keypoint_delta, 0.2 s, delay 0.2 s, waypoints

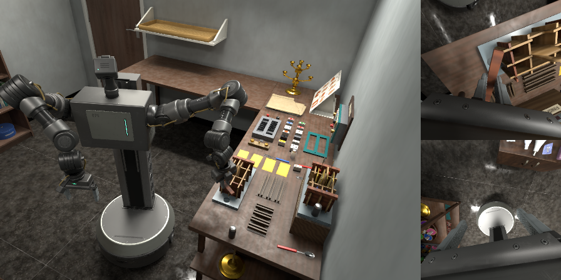R -495 902 785, 0 100 0, -100 0 4, 110. L 124 909 905, 15 98 14, 83 -20 52, 17. Base. Camera 1063, 3 58 81, 100 -6 0

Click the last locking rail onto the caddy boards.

R500499500 L537506524467494537510492542 B500500500
